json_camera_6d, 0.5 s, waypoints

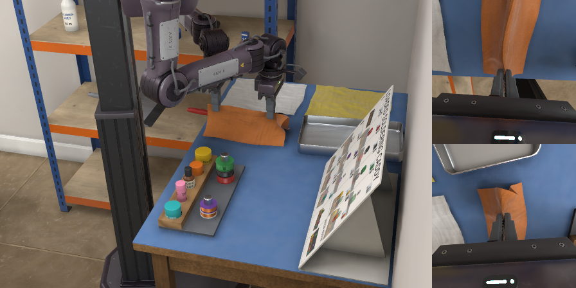R 160 -88 1791, 4 84 54, -33 52 -79, 2. L 2 -112 1842, 4 84 53, -33 52 -79, 2. Base. Camera 1755, -4 -84 -54
{"right": {"position": [0.160, -0.088, 1.791], "rotation": [0.942, 0.146, -0.303, -0.333, 0.521, -0.786], "gripper": 0.002}, "left": {"position": [0.002, -0.112, 1.842], "rotation": [0.944, 0.142, -0.299, -0.328, 0.517, -0.790], "gripper": 0.002}, "base": [0.000, 0.000, 0.000]}

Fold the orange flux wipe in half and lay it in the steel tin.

{"right": {"position": [0.177, -0.120, 1.771], "rotation": [0.945, 0.123, -0.304, -0.322, 0.519, -0.791], "gripper": 0.003}, "left": {"position": [0.019, -0.143, 1.821], "rotation": [0.945, 0.119, -0.305, -0.321, 0.522, -0.790], "gripper": 0.003}, "base": [0.000, 0.000, 0.000]}
